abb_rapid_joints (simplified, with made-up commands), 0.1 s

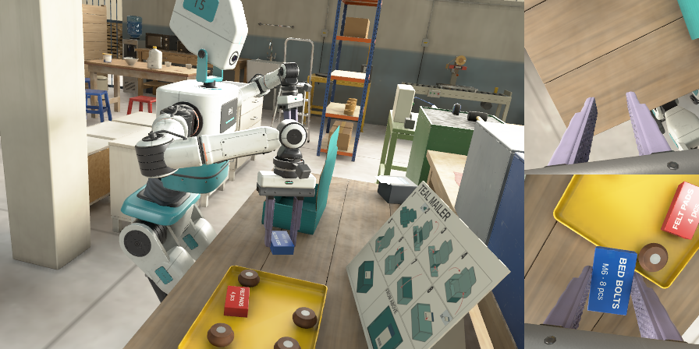R joints 85 78 -72 100 -93 104 -91, 415 -471 105, 2 -7 -100, -93 -37 1, 50. L joints 114 76 -82 131 -71 101 -142, 332 289 182, 16 -6 -99, -35 -94 0, 40. Torso joints 250. Base. Camera 512 -1401 579, -16 94 -32, 98 20 9
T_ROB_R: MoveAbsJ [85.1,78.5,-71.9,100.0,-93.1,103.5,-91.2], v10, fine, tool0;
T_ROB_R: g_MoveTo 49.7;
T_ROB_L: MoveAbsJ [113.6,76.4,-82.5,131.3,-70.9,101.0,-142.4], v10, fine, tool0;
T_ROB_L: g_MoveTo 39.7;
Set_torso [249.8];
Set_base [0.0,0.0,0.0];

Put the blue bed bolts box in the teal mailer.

T_ROB_R: MoveAbsJ [85.8,76.2,-69.7,109.7,-88.7,105.9,-95.2], v400, fine, tool0;
T_ROB_R: g_MoveTo 43.6;
T_ROB_L: MoveAbsJ [113.5,76.4,-82.5,131.3,-70.9,100.9,-142.4], v10, fine, tool0;
Set_base [-0.2,-0.1,0.0];
